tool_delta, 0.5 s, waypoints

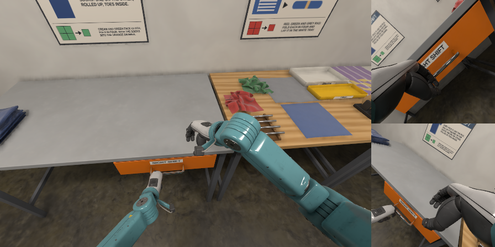R 25 440 324, -24 97 1, -31 -9 95, 42, tips 15 19 124, 21 76 125, 4 76 125. L -121 729 324, -1 95 33, 3 33 -94, 6, tips 15 -37 125, 21 -57 125, 4 -58 126. Base. Head -6 46. Camera 1448, 0 72 70, 100 0 0

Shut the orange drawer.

R500500500500500500501t500500500i500500500m500500500 L499487504502500500501t500500500i500500501m500499500 E500500
